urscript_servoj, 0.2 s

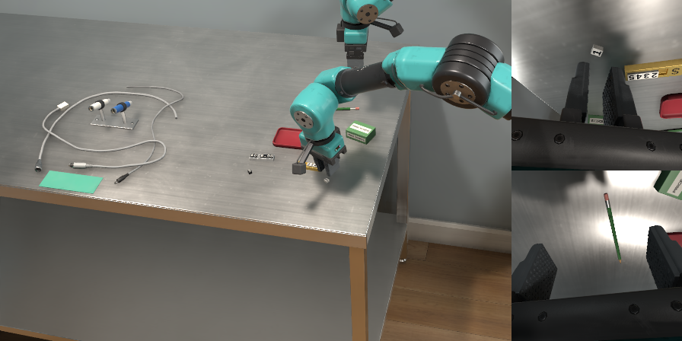R joints -5 34 93 -24 57 19, 657 -290 998, 0 0 -100, 0 100 0, 94. L joints -21 59 73 -10 59 -97, 707 -2 890, -12 -14 -98, 81 -58 -2, 18. Camera 504 1514 2192, 18 -74 -65, -98 -16 -10
servoj([-0.0787, 0.5983, 1.6247, -0.4208, 0.9899, 0.3245]) # right
rq_move(0) # right
servoj([-0.3658, 1.0278, 1.2761, -0.1796, 1.0354, -1.6959]) # left
rq_move(206) # left

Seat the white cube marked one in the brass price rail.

servoj([-0.3566, 1.0345, 1.2781, -0.1569, 1.0480, -1.8709]) # left
